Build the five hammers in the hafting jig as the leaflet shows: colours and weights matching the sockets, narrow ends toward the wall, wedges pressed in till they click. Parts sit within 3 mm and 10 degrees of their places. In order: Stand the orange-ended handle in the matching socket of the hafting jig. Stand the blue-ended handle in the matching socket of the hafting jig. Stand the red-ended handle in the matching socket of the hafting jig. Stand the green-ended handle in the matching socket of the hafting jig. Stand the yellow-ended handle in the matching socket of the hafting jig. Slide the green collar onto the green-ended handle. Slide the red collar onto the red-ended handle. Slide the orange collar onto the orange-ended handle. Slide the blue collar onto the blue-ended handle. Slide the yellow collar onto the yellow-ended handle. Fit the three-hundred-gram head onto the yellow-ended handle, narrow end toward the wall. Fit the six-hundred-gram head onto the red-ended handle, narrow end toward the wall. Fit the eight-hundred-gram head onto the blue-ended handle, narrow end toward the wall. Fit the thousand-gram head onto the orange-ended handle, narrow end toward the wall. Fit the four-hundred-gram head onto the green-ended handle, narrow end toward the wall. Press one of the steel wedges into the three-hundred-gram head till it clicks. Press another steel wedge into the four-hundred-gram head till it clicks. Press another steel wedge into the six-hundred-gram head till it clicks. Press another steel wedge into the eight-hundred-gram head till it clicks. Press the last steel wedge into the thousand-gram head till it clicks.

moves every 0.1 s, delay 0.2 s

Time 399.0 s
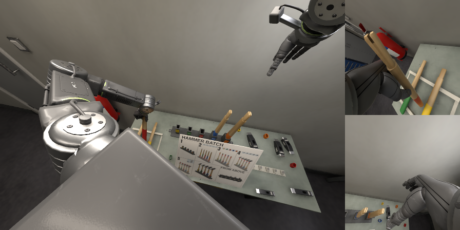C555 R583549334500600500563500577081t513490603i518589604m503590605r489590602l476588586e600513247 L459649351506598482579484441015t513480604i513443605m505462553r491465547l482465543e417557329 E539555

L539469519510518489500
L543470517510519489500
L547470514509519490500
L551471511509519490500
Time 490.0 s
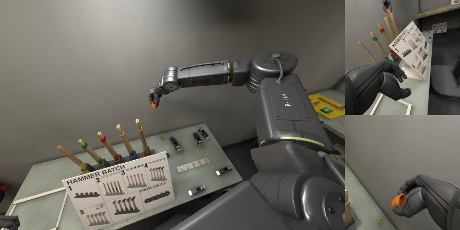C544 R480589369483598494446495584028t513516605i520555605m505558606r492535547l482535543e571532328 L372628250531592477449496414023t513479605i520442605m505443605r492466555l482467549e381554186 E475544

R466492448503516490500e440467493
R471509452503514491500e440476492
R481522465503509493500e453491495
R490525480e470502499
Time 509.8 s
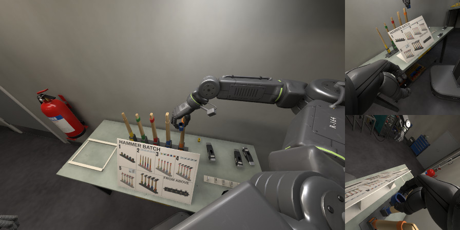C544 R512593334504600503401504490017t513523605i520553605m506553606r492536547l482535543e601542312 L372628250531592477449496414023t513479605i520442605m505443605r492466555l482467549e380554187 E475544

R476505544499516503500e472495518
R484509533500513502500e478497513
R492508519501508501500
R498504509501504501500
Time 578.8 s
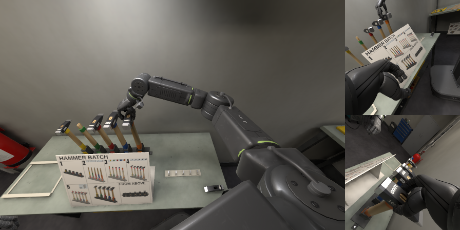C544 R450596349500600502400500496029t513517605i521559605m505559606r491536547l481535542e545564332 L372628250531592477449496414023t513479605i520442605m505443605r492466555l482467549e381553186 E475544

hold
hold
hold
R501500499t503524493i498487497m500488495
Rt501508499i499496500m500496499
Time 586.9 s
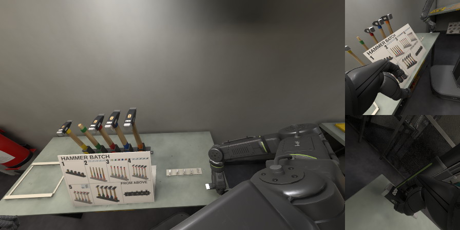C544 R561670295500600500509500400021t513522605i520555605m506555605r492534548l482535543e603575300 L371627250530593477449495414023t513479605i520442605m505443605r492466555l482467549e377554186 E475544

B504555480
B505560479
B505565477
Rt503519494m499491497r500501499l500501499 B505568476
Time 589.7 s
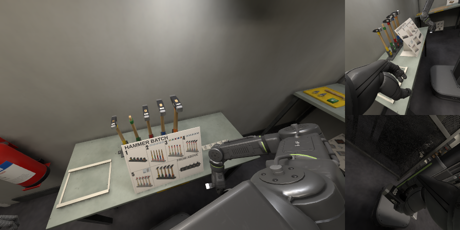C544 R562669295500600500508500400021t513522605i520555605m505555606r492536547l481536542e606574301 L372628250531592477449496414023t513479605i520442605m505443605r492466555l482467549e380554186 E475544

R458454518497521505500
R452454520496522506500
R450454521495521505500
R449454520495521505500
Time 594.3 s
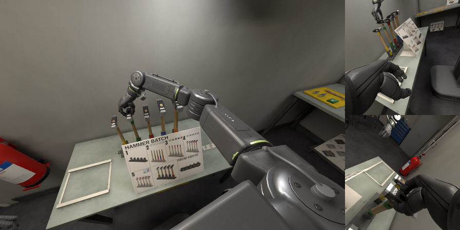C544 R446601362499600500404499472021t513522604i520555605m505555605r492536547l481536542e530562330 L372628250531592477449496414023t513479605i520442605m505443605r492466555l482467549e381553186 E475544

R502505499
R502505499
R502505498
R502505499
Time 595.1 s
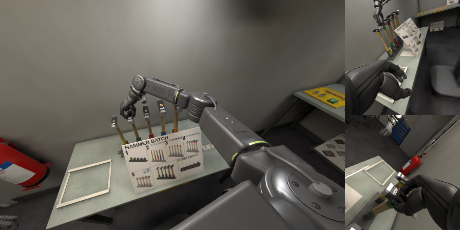C544 R446607362499600499404498472021t513522604i520555605m505555605r492536547l481536542e530564330 L372628250531592477449496414023t513479605i520442605m505443605r492466555l482467549e381553186 E475544

R501504499
hold
hold
hold
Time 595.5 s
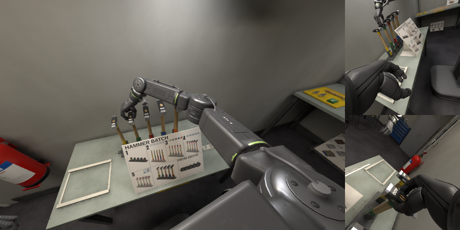C544 R446609362499600499404499472021t513522604i520555605m505555605r492536547l481536542e529566329 L372628250531592477449496414023t513479605i520442605m505443605r492466555l482467549e381553186 E475544

R502499499t501514497i499492498m500494498
Rt500505499i500497499m500498499
Rt500499500i500501500m500501500
R502498499t500499500i500502500m500501500
R502492499t500499500i500502500m500502500e499493501
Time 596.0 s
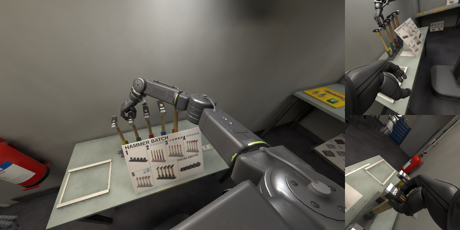C544 R446609362499600499404498472022t513521605i520556605m506556605r492536547l481536542e529566329 L372628250531592477449496414023t513479605i520442605m505443605r492466555l482467549e381553186 E475544

R502486499t500498500i500502500m500502500
R502482499t500497500i500503500m500503500
R502483499t500498500i500503500m500503500r500500501l500500501
R501487499r500499504l500499503
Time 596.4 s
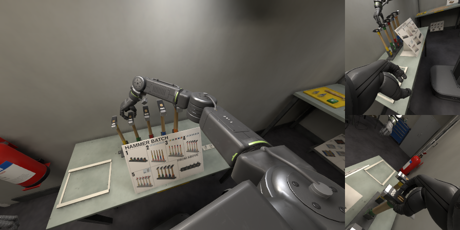C544 R446607362499600499404499472027t513519605i520558606m506558606r492536547l481536542e530564330 L372628250531592477449496414023t513479605i520442605m505443605r492466555l482467549e381553186 E475544

Rr500499503l501498504
Rr500498505l501498505
Rt500501500r500500503
Rr500500503l500500502
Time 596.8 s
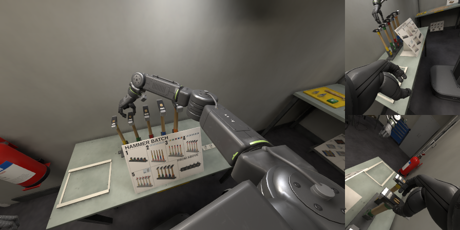C544 R446603362499600499404498472031t513517605i520561606m506561606r492535550l482534546e530562330 L372628250531592477449496414023t513479605i520442605m505443605r492466555l482467549e381553186 E475544

Rr500500501l500500501
Rt500497501i499504501m499497498r500499501
Rt500488501i498513501m499485489
Rt500479500i496522500m499478474r500499501
Rt500476498i495522498m500481467r500500501l500500501
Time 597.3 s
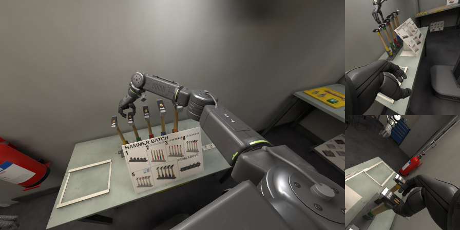C544 R446603362499600499404498472031t513517605i520562606m505560605r492534554l482533549e530562330 L372628250531592477449496414023t513479605i520442605m505443605r492466555l482467549e381553186 E475544

Ri495514497m501491473r500500501
Rt500491498
Rm500499494
Rm500500496
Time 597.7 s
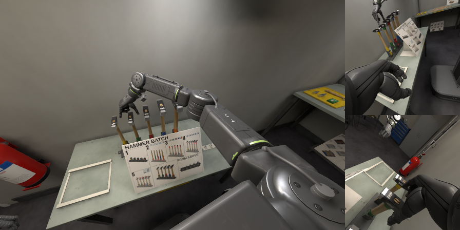C544 R446603362499600499404498472056t513493604i515587605m505536570r492534555l482533550e530562330 L372628250531592477449496414023t513479605i520442605m505443605r492466555l482467549e381553186 E475544

R502498499t500502501i499497501
R503488500500501500500t500508501i499492501m500501498
R505475501500503501500t500512501i500488501
R511459504500506503500t500511500i500488500
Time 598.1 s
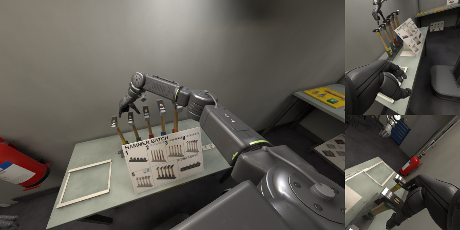C544 R446603362499600499404498472060t513490603i513588604m505536563r492534555l482533550e530562330 L372628250531592477449496414023t513479605i520442605m505443605r492466555l482467549e381553186 E475544

R518448506500509504500t500507500i500489500
R528444511500511506500t500504499i500488500e534477508
R537445516500513508500t500504499i500488500
R545453521501514509500t500509500i500490500
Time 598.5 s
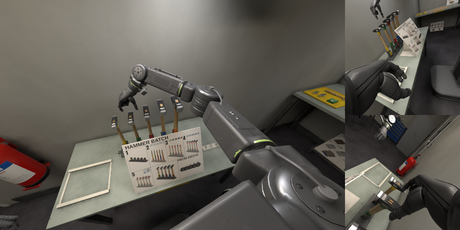C544 R449592363496600499403496478039t513504606i512572605m505537562r492534555l482533550e535558332 L372628250531592477449496414023t513479605i520442605m505443605r492466555l482467549e381553186 E475544

R551461525502516510500t500510500i500495500
R556472527503517510500t500509500i500497500
R559481529504519510500
R561491530504519510500t500503499i501493499e556505490
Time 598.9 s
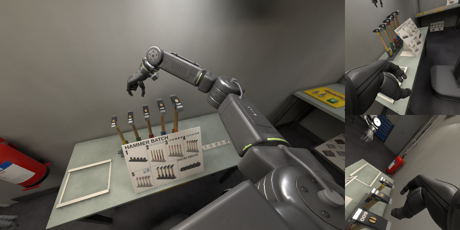C544 R462574370487599502401487494025t513511605i513560605m505537562r492534555l482533550e551552334 L372628250531592477449496414023t513479605i520442605m505443605r492466555l482467549e381553186 E475544

R562499530505519509500i500499500e555505486
R562508528505519509500t500502500i500499500
R562516527505519508500t500509499i500494499m500500499r500500499l500500499
R560522525505519508500t500501500i500502500m500500501r500500501l500499500
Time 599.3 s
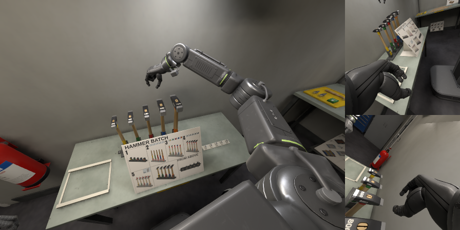C544 R481569381476596512404475515017t513517604i513556605m505537562r492534555l482533550e571553330 L372628250531592477449496414023t513479605i520442605m505443605r492466555l482467549e381553186 E475544

R559527523505519507500t500501500m500500501r500500501
R556533520505518507500
R555537517504517506500
R553541515504517506500
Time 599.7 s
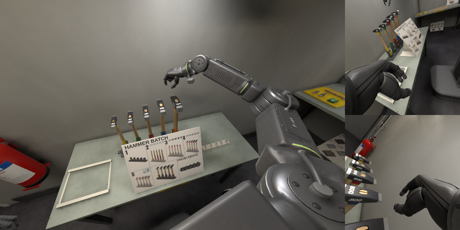C544 R499575389471593522412465532013t513521604i513556605m505537562r492534555l482533550e587557323 L372627250531592477449496414023t513479605i520442605m505443605r492466555l482467549e380553186 E475544

R551543512503516505500
R549546508503515504500
R547549505502514503500e518501483
R545551502501514502500e515503484
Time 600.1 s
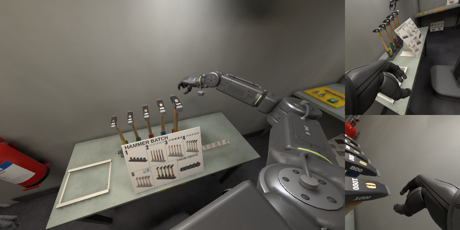C544 R520590396470589534425456549015t513520604i513559605m505537563r492534556l482532550e598561314 L372627250531592477449496414023t513479605i520442605m505443605r492466555l482467549e380553186 E475544

R543553499499513501500e512503486
R541555495498512500500e508506490
R538556491497511500500e507509490
R535557487496510499500e505519487
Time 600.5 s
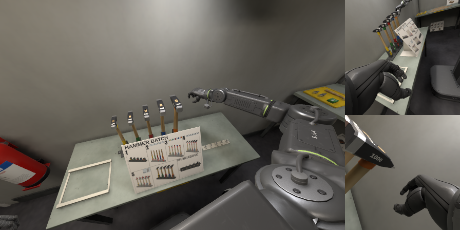C544 R535607398474588540435453560015t513520604i513559605m505537563r492534556l482532550e604562308 L372628250531592477449496414023t513479605i520442605m505443605r492466555l482467549e380554186 E475544

R533557484495510498500e507529484
R531556480493509497500e505532481
R530556477492509496500e504531480
R526556472491508496500e503527481
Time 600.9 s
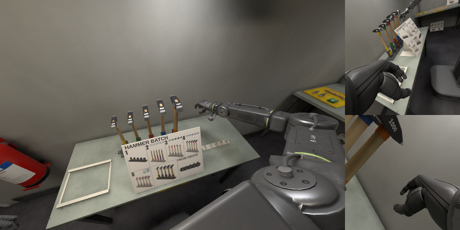C544 R547627394479590538443457570015t513520604i513559605m505537563r492534556l482532550e607567304 L372628250531592477449496414023t513479605i520442605m505443605r492466555l482467549e380554186 E475544

R523556469489508495500
R519554465487507494500
R516553462485507494500
R513551460484508494500
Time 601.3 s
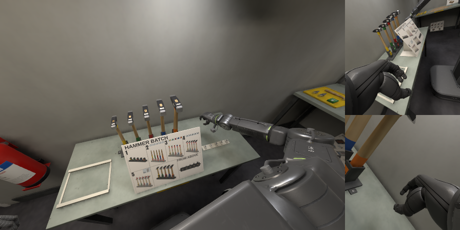C544 R557646385486594531449467579015t513520604i513559605m505537563r492534556l482532550e608577297 L372628250531593477449496414023t513479605i520442605m505443605r492466555l482467549e380554186 E475544

R510549459483509494500
R507544462484512494500
R505537467486514495500
R502526478491514496500
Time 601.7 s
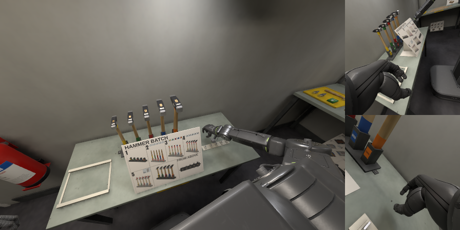C544 R562665371494599513455485588015t513520604i513559605m505537563r492534556l482532550e608584292 L372628250531592477449496414023t513479605i520442605m505443605r492466555l482467549e380554186 E475544

R501517487495512498500
hold
R501503498499503499500
hold
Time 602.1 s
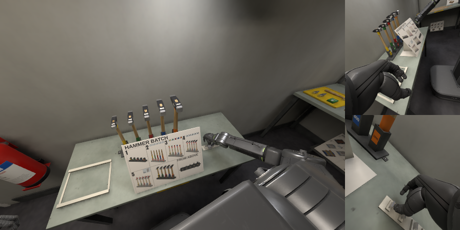C544 R563675363500600501467499595015t513520604i513559605m505537563r492534556l482532550e605592287 L372628250531592477449496414023t513479605i520442605m505443605r492466555l482467549e380554187 E475544

hold
hold
hold
hold
R499499500
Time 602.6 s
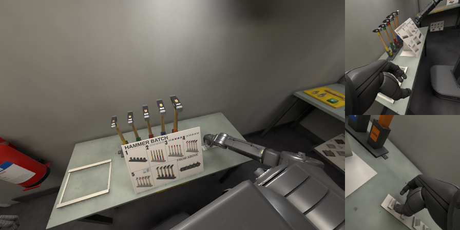C544 R563676362501600500471500596015t513520604i513559605m505537563r492534556l482532550e605593286 L372628250531592477449496414023t513479605i520442605m505443605r492466555l482467549e380554187 E475544

hold
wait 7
R501504497
R501508495500501501500t500502500i500498500
R502510493t500504500i500495500
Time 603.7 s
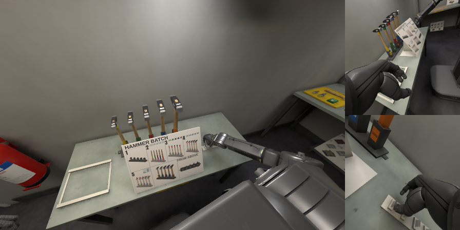C544 R563676362501600500471500596015t513520604i513559605m505537563r492534556l482532550e605593287 L372628250531592477449496414023t513479605i520442605m505443605r492466555l482467549e380554187 E475544

R502509494t500504500
Rt500504500i500495500
Rt500503500i500495500
Rt500503500i500495500
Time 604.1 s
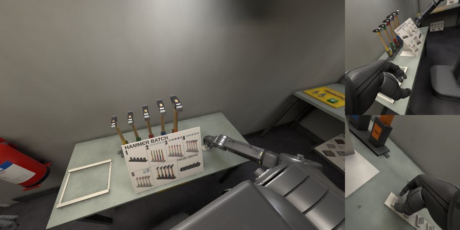C544 R563679361500600500472500596011t513523604i513556605m505537563r492534556l482532550e604595285 L372628250531592477449496414023t513479605i520442605m505443605r492466555l482467549e380554187 E475544

Rt499503500i500495500
Rt499500500i500499500
Rt501505499i501494498m500500499r500500499
Rt502510497i502490496m500500497r500500498l501501498
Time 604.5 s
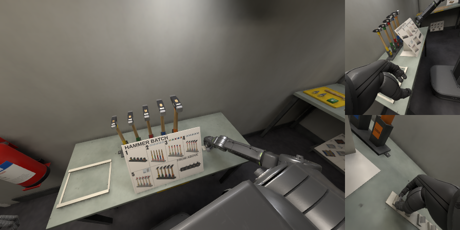C544 R563680360500600500472500596005t513526604i513551606m505537563r492534556l482532550e604595285 L372628250531592477449496414023t513479605i520442605m505443605r492466555l482467549e380554187 E475544

R501498499t502514496i502487495r500500497
R500488500501499501500m500500497l501500498
R500475503502499501500m500500497r500500498l500500498
R498460515506496504500r500500498l500500498
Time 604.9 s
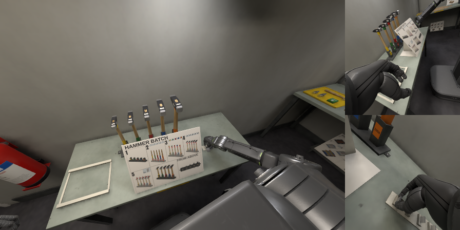C544 R563680360500600500472500596003t513527604i514549605m505537560r492534554l482533548e604595285 L372628250531592477449496414023t513479605i520442605m505443605r492466555l482467549e380554187 E475544

R496449527510492507500t501513495m500500497r500500498l500500498
R492440537512488510500
R487434541512487511500m500500497r500500498l500501498
R482431541510486511500
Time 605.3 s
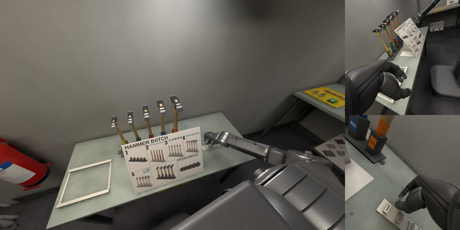C544 R562668365496600506468494595003t513527604i513549605m505537557r492533551l482533546e608588287 L372628250531592477449496414023t513479605i520442605m505443605r492466555l482467549e380554187 E475544

R480430539508487510500m500500498r500500498l500501498
R478430538506488509500
R474429535504488509500m500501498r499501499l500501499
R468429532502487509500
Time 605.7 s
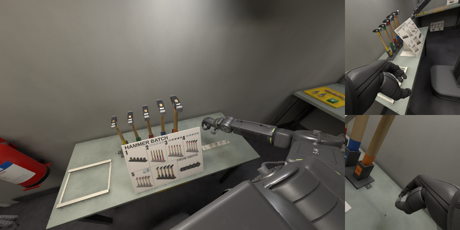C544 R556646379483597516455478587003t513527604i513549605m505537554r492533549l482534544e610573296 L372628250530592477449496414023t513479605i520442605m505443605r492466555l482467549e380554186 E475544

R463430529501487509500
R458431527499487508500r500501499
R455433525497488506500
R451434521495489505500
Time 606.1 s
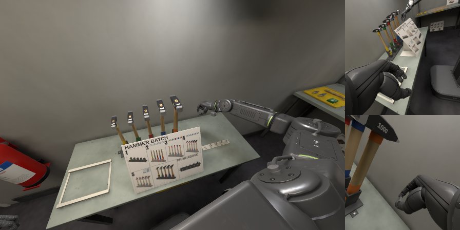C544 R546622391471594516446470579004t513527604i513549605m505538553r491534548l482535543e606570303 L372628250530593477449496414023t513479605i520442605m505443605r492466555l482467549e380554186 E475544

R448436517493490504500
R444438513492491503500
R440442509491492501500
R436446504490493499500
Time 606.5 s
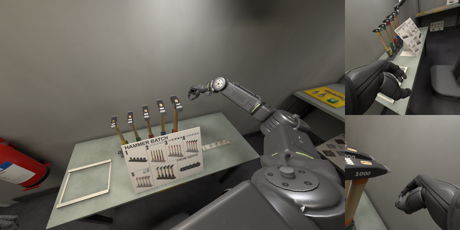C544 R529599399463593506438470572003t513528604i513549605m505538553r492535547l482535543e594572314 L372628250530593477449496414023t513479605i520442605m505443605r492466555l482467549e380554186 E475544

R432450500489494498500
R429456494488496497500
R426462489488498495500e435466522
R424471482488500494500
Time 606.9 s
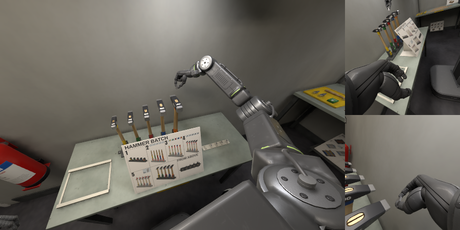C544 R508580401463592491431479569003t513528604i513549605m505538553r492535547l482535543e575566327 L372628250530592477449496414023t513479605i520442605m505443605r492466555l482467549e380553186 E475544

R423478478489502492500
R423488472491504491500e441473504
R424496468492506490500e442475499
R426507463495509489500e450482495
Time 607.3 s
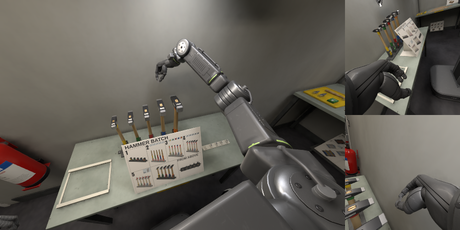C544 R482569396469592476429494570003t513528604i513549605m505538553r492535547l482535543e553555333 L372628250531592477449496414023t513479605i520442605m505443605r492466555l482467549e381553186 E475544

R429515460497511489500e450493492
R434525457501513488500e454498491
R439532455504515488500e456498490
R444541454508517488500e459498488
